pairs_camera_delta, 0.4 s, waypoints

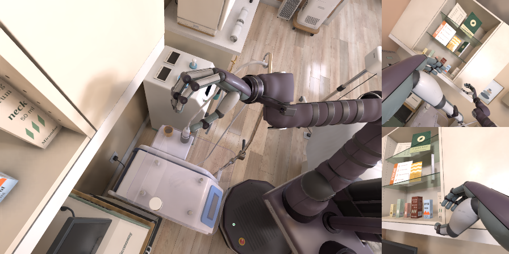R -5 -20 359, -78 62 -5, -47 -63 -62, 46, tips 15 12 140, 21 72 141, 4 73 140, -12 73 136, -27 76 121. L 413 362 138, -40 -80 44, 86 -17 48, 114, tips 15 24 137, 21 -109 141, 4 -109 141, -13 -110 136, -28 -111 118. Camera 1745, 11 -42 -90

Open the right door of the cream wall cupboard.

R: position x=-75 y=+1 z=+24 rotation rx=+12.1 ry=-4.7 rz=+26.1 grip=+1 thumb thumb_x=+0 thumb_y=+0 thumb_z=+0 index index_x=+0 index_y=+0 index_z=+0 ring ring_x=+0 ring_y=+0 ring_z=+0 little little_x=+0 little_y=+0 little_z=+0 | L: position x=+0 y=+0 z=+0 rotation rx=+0.0 ry=+0.0 rz=+0.1
